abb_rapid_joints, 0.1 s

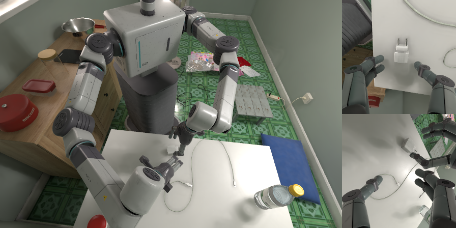R joints 73 47 -44 65 -89 107 99, 623 -311 111, -15 45 -88, -7 88 47, 70, tips 0 -45 145, 12 43 147, -12 43 146. L joints 101 -7 -100 50 -64 77 22, 536 -210 65, -21 -27 -94, 84 -53 -4, 64, tips 0 41 145, 12 -40 147, -12 -40 147. Torso joints 203. Camera 747 -425 697, -45 39 -80, 63 78 3
T_ROB_R: MoveAbsJ [73.0,46.9,-44.3,65.3,-88.7,106.6,99.1], vmax, fine, tool0;
T_ROB_R: g_MoveTo 70.3;
T_ROB_R: Set_thumb [0.0,-44.8,145.1];
T_ROB_R: Set_index [11.5,42.6,147.0];
T_ROB_R: Set_middle [-11.5,42.5,146.1];
T_ROB_L: MoveAbsJ [100.9,-7.3,-99.6,50.3,-64.3,76.8,21.8], vmax, fine, tool0;
T_ROB_L: g_MoveTo 63.9;
T_ROB_L: Set_thumb [0.0,41.3,145.1];
T_ROB_L: Set_index [11.5,-39.8,147.0];
T_ROB_L: Set_middle [-11.5,-39.6,146.6];
Set_torso [202.8];

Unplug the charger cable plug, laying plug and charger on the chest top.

T_ROB_R: g_MoveTo 70.9;
T_ROB_R: Set_thumb [0.0,-45.2,145.1];
T_ROB_R: Set_index [11.5,43.1,146.5];
T_ROB_R: Set_middle [-11.5,42.9,146.1];
T_ROB_L: MoveAbsJ [103.8,-4.7,-97.9,54.9,-63.6,78.5,24.4], vmax, fine, tool0;
T_ROB_L: g_MoveTo 70.0;
T_ROB_L: Set_thumb [0.0,43.1,145.0];
T_ROB_L: Set_index [11.5,-43.2,146.9];
T_ROB_L: Set_middle [-11.5,-42.8,146.6];
